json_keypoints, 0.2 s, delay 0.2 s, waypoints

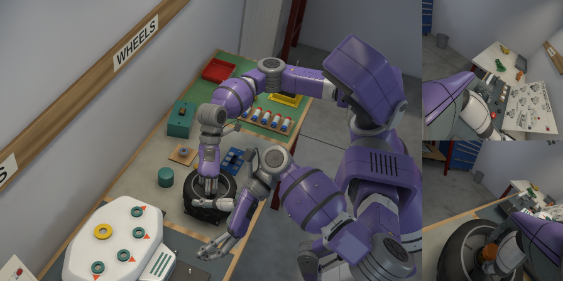R 482 76 968, 0 -1 -100, -14 99 -1, 32, tips 15 23 125, 24 70 125, 6 69 126, -10 43 56. L 456 440 1249, 86 14 -49, 31 -91 28, 96, tips 15 12 123, 21 -106 124, 4 -106 125, -13 -107 122. Base. Camera 369 1076 2149, 9 -71 -70, -98 -19 7
{"right": {"points": [482.1, 76.9, 1087.6, 485.5, 50.0, 967.9, 478.3, 101.2, 967.4], "thumb": [14.7, 22.8, 124.6], "index": [24.0, 69.6, 125.4], "middle": [5.8, 69.3, 125.7], "ring": [-9.9, 43.0, 55.9]}, "left": {"points": [353.3, 423.9, 1308.8, 474.0, 387.6, 1265.6, 438.5, 493.2, 1233.4], "thumb": [15.0, 12.0, 123.1], "index": [21.1, -105.7, 124.2], "middle": [4.0, -106.2, 125.3], "ring": [-12.6, -106.9, 121.5]}, "base": [0.0, 0.0, 0.000]}

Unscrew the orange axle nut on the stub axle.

{"right": {"points": [482.0, 75.9, 1088.5, 465.5, 51.7, 968.5, 498.7, 99.9, 968.5], "thumb": [14.9, 20.5, 124.6], "index": [24.0, 72.7, 125.4], "middle": [5.8, 74.3, 125.7], "ring": [-9.9, 41.0, 64.2]}, "left": {"points": [353.2, 424.1, 1308.4, 474.0, 387.8, 1265.3, 438.6, 493.4, 1233.1]}, "base": [-0.2, 0.0, 0.000]}
